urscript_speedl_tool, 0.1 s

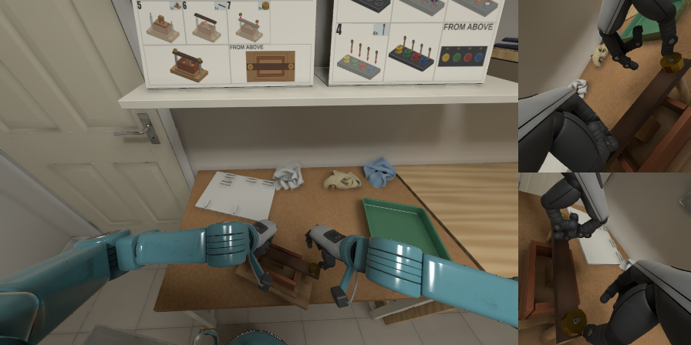R 154 481 191, 1 100 1, -38 -1 93, 24, tips 16 20 124, 15 74 126, 7 44 74. L 15 493 214, 1 100 -1, -56 0 -83, 0, tips 21 -44 80, 20 -33 116, 6 -44 75. Base. Head 11 43. Camera 626, 0 68 73, 100 0 0

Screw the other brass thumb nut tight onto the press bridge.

speedl(in_tool([0.006, -0.006, -0.005, -0.01, -0.01, -0.98]), a=5) # right
rq_move(194) # right
set_thumb([-0.010, 0.002, 0.005]) # right
set_index([0.000, 0.000, 0.000]) # right
set_middle([0.000, 0.000, 0.000]) # right
speedl(in_tool([0.000, 0.000, 0.000, 0.00, 0.00, 0.00]), a=5) # left
rq_move(255) # left
set_thumb([0.000, 0.000, 0.000]) # left
set_index([0.000, 0.000, 0.000]) # left
set_middle([0.000, 0.000, 0.000]) # left
set_base([0.000, 0.000, 0.00])
set_head([0.00, 0.00])
